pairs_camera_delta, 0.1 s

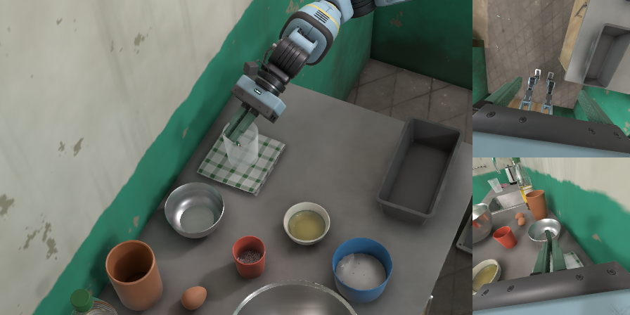R -10 -51 1714, -60 80 -2, -74 -55 40, 7. L 605 -85 1507, 8 58 81, -88 -34 33, 110. Camera 1501, -8 -58 -81

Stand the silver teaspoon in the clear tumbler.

R: position x=+1 y=+6 z=+9 rotation rx=+0.0 ry=+0.1 rz=+0.0 grip=-7 | L: position x=+0 y=+0 z=+0
